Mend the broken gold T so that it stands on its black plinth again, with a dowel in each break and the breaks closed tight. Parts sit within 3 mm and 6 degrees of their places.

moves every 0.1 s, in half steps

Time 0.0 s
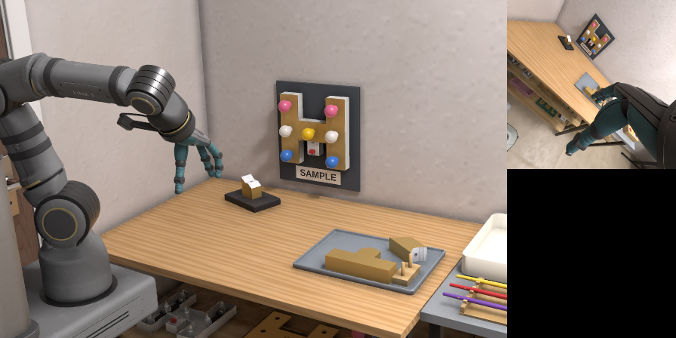C519 R466611541500600500557500582081t513490603i518589604m503590605e382566547

R502500501
B505499500
B516497500
B532494500
B547491499
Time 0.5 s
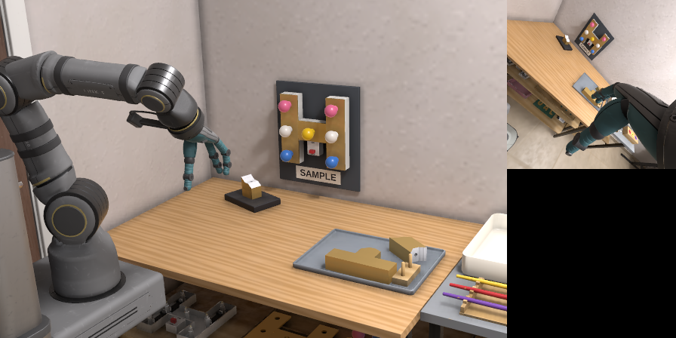C519 R469611544500600500557500582081t513490603i518589604m503590605e386566551

B556489499
B559488499
B556489499
B547490499
B532493500
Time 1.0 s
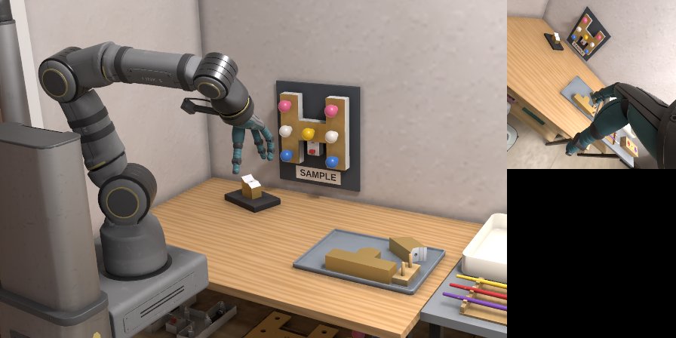C519 R492611565500600500557500582081t513490603i518589604m503590605e406566570

B515497500
hold
hold
hold
R503500503
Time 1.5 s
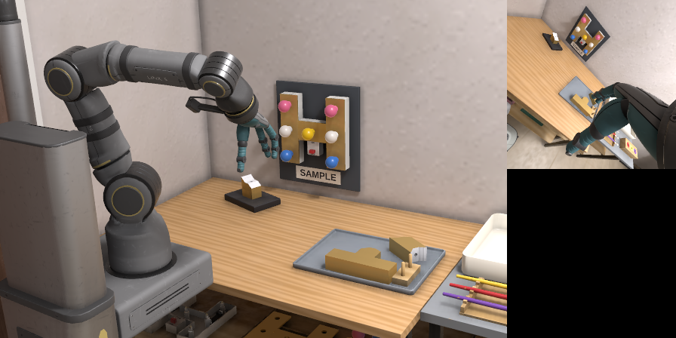C519 R492611566500600500557500582081t513490603i518589604m503590605e408566573

hold
hold
hold
R509506505t500505501i500495501m500495500
R520514508500502500500t500510501i500490501m500489500
R538530514500504500500t500511501i500488501m500488500
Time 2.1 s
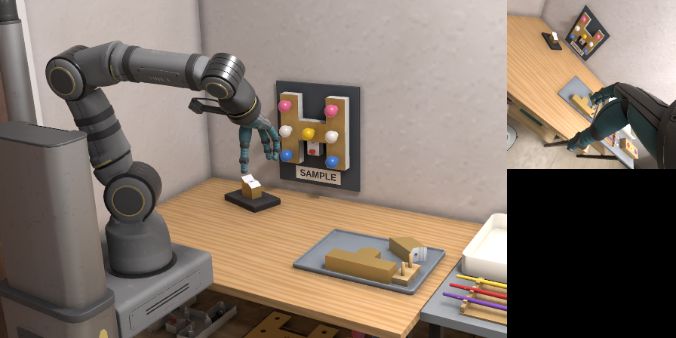C519 R494612567500600500557500582073t513496605i518582606m503583605e409566573

R554542521500506500500t500513500i500488500m500488500
R573558528500508500500t500512500i500489500m500488500
R586568533500510500500t500511500i500489500m500488500
R594574535500512500500t500513500i500489500m500488500
R598576536500512500500t500512500i500489500m500488500
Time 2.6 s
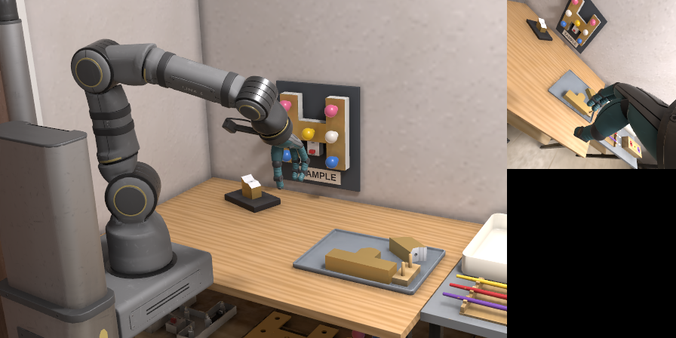C519 R510626573499600500563500578039t513513605i518565606m503565605e421563572

R597578538498512499500t500510500i500495500m500492500
R597578538499512498500t500503500i500494500m500495500
R597578538499512498500t500503500i500496500m500497500
R598578536501512498500t500504499i500495499m500498499
R600578537501510498500t501518495i500488497m500493498
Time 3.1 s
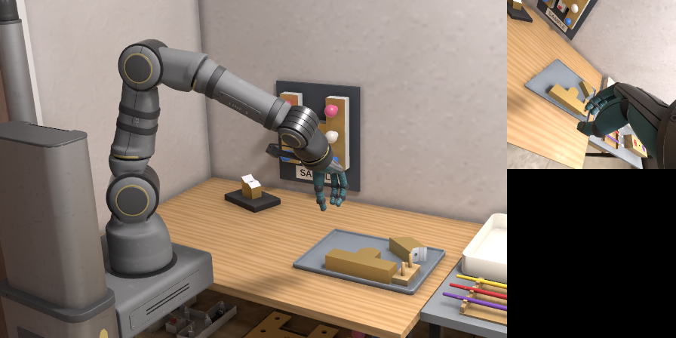C519 R531642581499600500569501573023t513522604i518556605m504557605e443564575

R600578537501510498500t500504499i500497499m500499499
R600578537501512498500t501512497i500492498m500495499
R598578536501512498500t500492502i500506501m500502501
R597578538501512498500m500502501
R597578538499512498500
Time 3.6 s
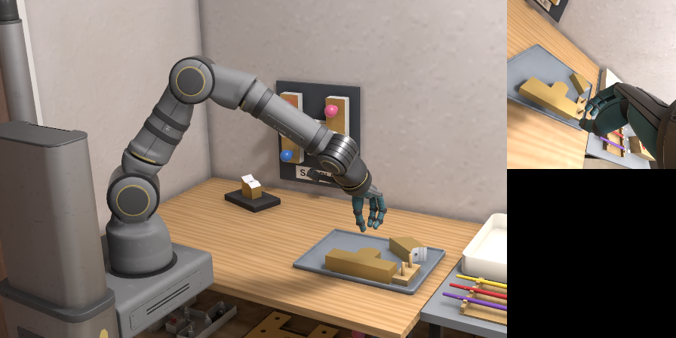C519 R551659588499600500574500567018t513525604i518555605m503556605e465573579

R595578537499512498500i500503501
R592576534501510498500
R579574528501508498500
R564568524501508498500
R541554517
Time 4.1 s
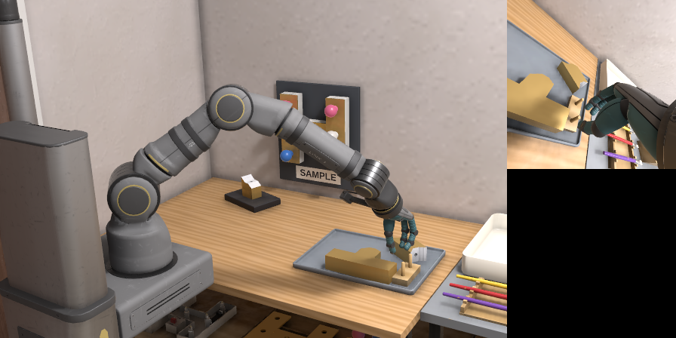C519 R568675595499600500579501562022t513522604i518557605m503557605e481588583

R522538509
R510520503
R504510501
hold
hold
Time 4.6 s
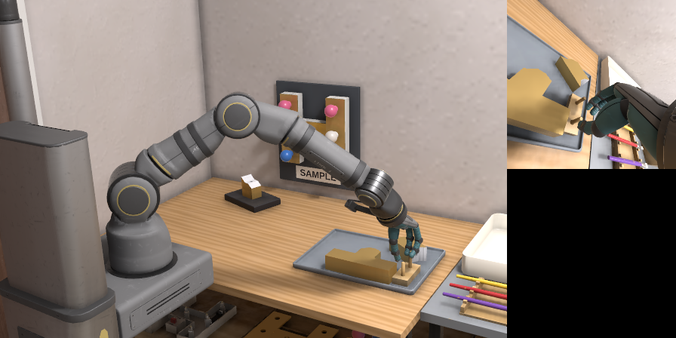C519 R570679596500600500579500561022t513522604i518557605m503557605e484593583

hold
R500498500
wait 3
R499504502t500502500i500497500m500498500
R498512501i500498500m500499500
R498522501
R498528501t500504500i500496500m500496500
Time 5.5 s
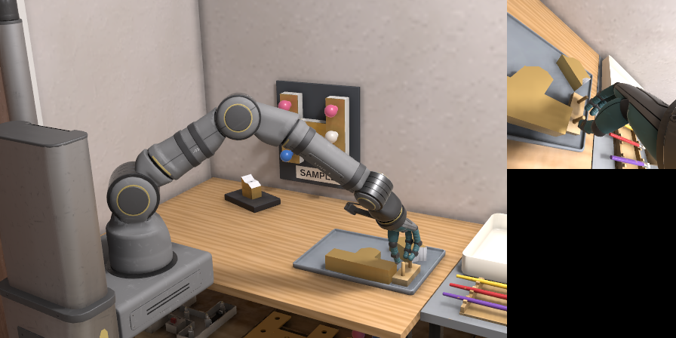C519 R570682596500600500579500561019t513524604i518555605m503555605e485593582

R498526501i500495500
R500520500t500504500i500495500m500495500
R500512500t499504500i500494500m500495500
Ri500494500m500495500
Rt500504500i500494500m500495500
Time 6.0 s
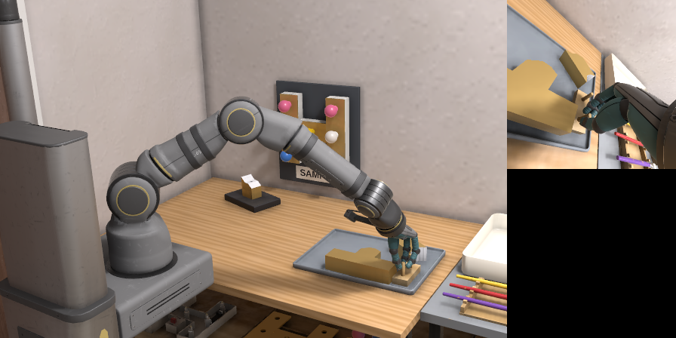C519 R570685596500600500579500561006t513529604i518547606m503548605e486595582

Rt500504500i500494500m500495500
Rt500504500m500495500
Rt500501500i500498499m500500499
Rt500502499i500498499m500500499
R500498500i500499499
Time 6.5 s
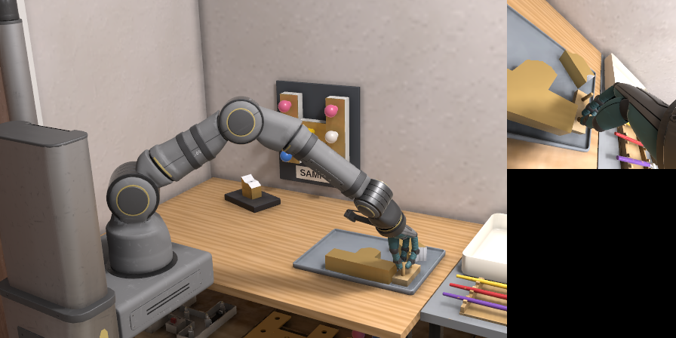C519 R570685596500600500579500561001t513531604i518543605m503546605e486595582

R500488500t500504499i500498500m500498500
R499474502
R499458502
R496446505t500502499m500497499
R488438519499496502500
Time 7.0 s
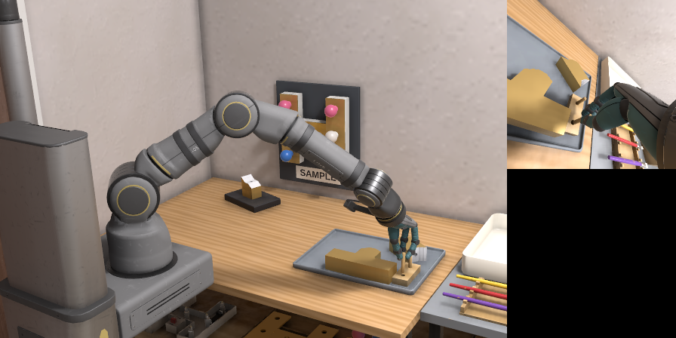C519 R570678596500600500579500561000t513531604i518542606m503546606e484592583

R475436541499494502500
R459442565499488502500
R447452586500486500500
R436462602500482500500
R431468609500482500500
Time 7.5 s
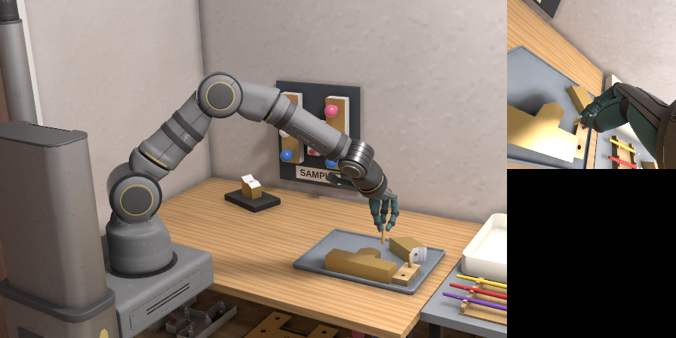C519 R560667612500600500573500568000t513531604i518542605m503545606e475583587

R429472610500480500500
R430472613500482500500
R431474611500482500500
R431476611499482502500
R429478610499480502500
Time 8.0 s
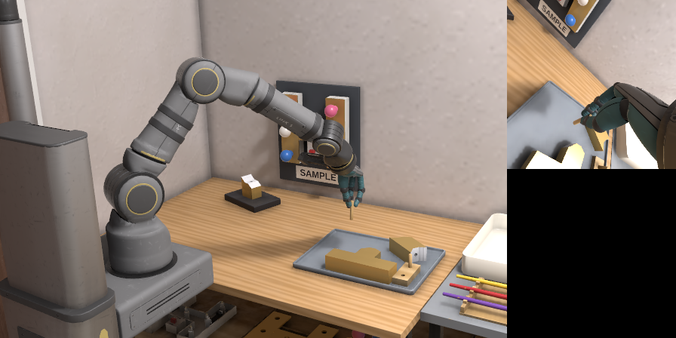C519 R544661635500600500563500577000t513531604i518542605m503545606e466576593

R428478612501480502500
R430480613502480501500
R430480613502480501500
R430484613500480500500
R430486613500482500500
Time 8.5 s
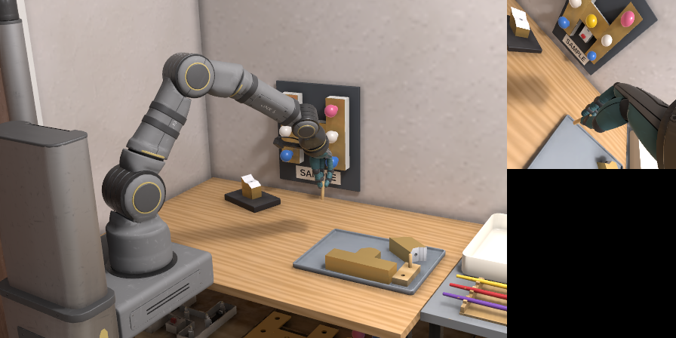C519 R529657659500600500551500586000t513531604i518542605m503545606e459574599

R430488613500482500500
R428490612500480500500
R428494612500480500500
R428496612502480501500
R430500613502482501500
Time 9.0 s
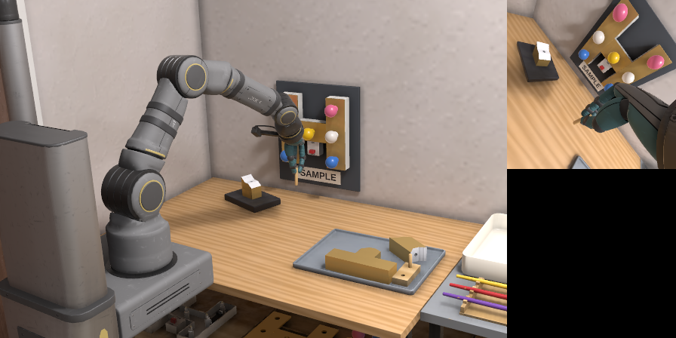C519 R515656681500600499540501592000t513531604i518542605m503545606e455577607

R430502613502482501500e483530555
R430506613500480500500
R428508612500480500500
R428510612500480500500
R430510613502482501500
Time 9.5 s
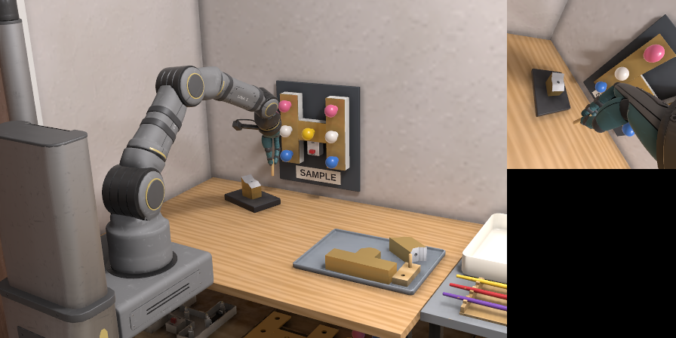C519 R498657708500600499525501597000t513531604i518542605m503545606e452585620

R431512611502482501500
R434516607502482501500
R440526593501484498500
R452534575501486498500
R468536549
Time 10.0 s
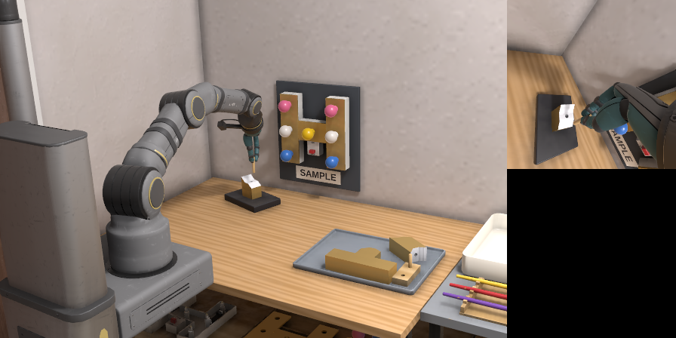C519 R486662727500600499514501599000t513531604i518542605m503545606e450601632

R484530526502496501500
R495520509
R499510502
hold
hold
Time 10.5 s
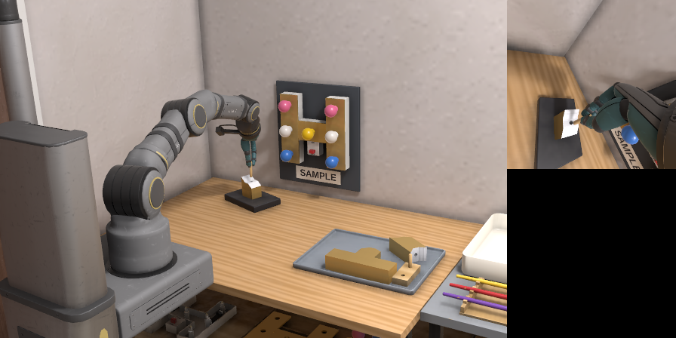C519 R484666730500600500512500599000t513531604i518542605m503545606e451606634

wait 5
R502498499
hold
hold
R501498498
hold
R501498498
hold
R500504500502500499500
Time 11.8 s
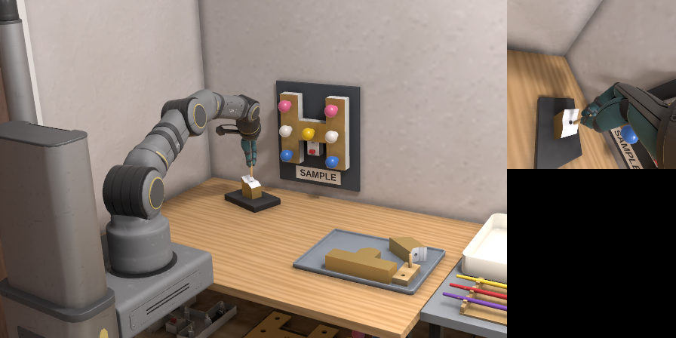C519 R484666730500600500512500599000t513531604i518542605m503545606e451606634

R500510500504500499500
R499516502505500497500
R500518500504500499500
R499518502504500499500
R500516500
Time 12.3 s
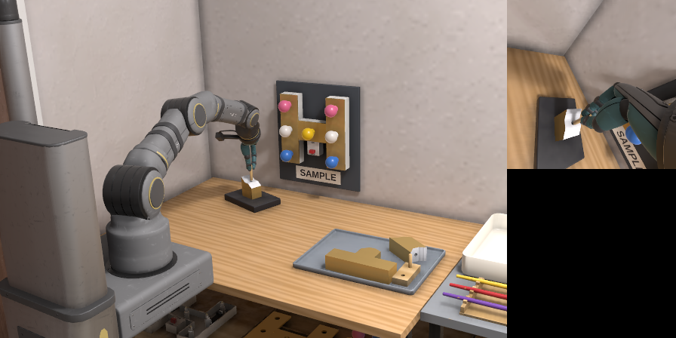C519 R483669731501600503512497599000t513531604i518542605m503545606e451605634

R501514498
R501512498
R501508498
hold
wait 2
Rt500501500m500499500
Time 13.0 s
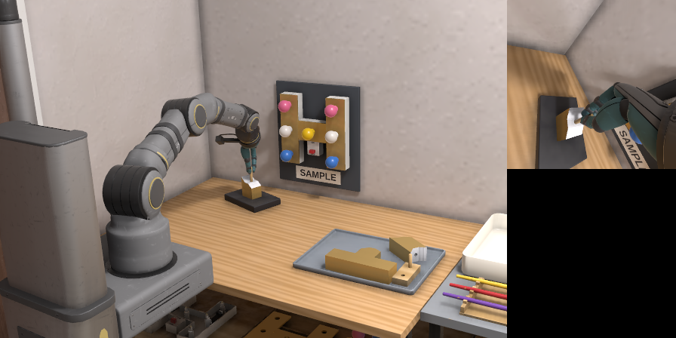C519 R483671731501600504512496599000t513531604i518542605m503545605e451606634

Rt500499500m500499500
Ri500501500m500501500
Rt500498500i500502501m500502500
Rt500498500i500503501m500503500
Rt500497500i500505501m500504500
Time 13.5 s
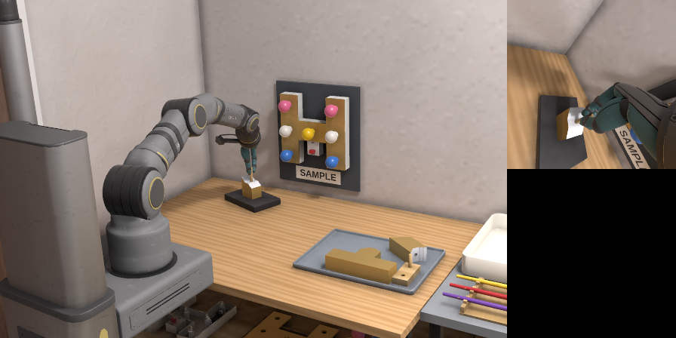C519 R483672731501600503512497599004t513529604i518543606m503547606e451606634

Rt500492500i500513500m500508500
Rt500494500i500514500
Rt500497500i500512500
Ri500504499
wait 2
R500494500
